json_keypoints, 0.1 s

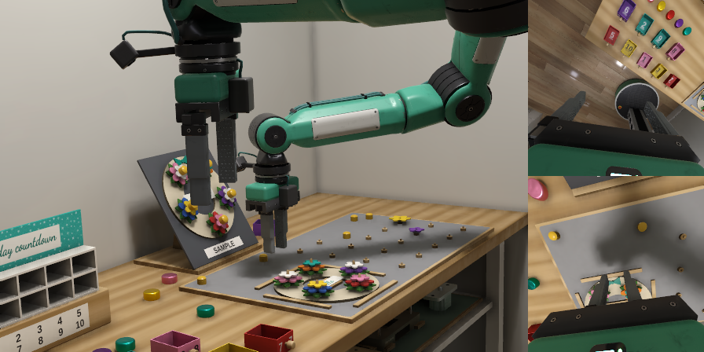R 520 -261 70, 0 -1 -100, -42 -91 1, 29. L 467 363 310, 0 0 -100, 0 -100 0, 110. Base. Camera 236 1246 483, 19 -96 -18, -98 -19 -4
{"right": {"points": [520.5, -260.2, 189.7, 530.2, -238.7, 69.6, 509.9, -283.0, 69.9]}, "left": {"points": [467.4, 363.1, 430.0, 467.1, 297.8, 310.1, 467.1, 427.8, 309.9]}, "base": [0.0, 0.0, 0.000]}

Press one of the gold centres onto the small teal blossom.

{"right": {"points": [542.1, -307.5, 187.9, 552.0, -285.9, 67.8, 531.7, -330.1, 68.0]}, "left": {"points": [467.1, 362.8, 430.1, 466.9, 297.7, 310.1, 467.0, 427.7, 310.0]}, "base": [0.1, 0.1, 0.000]}
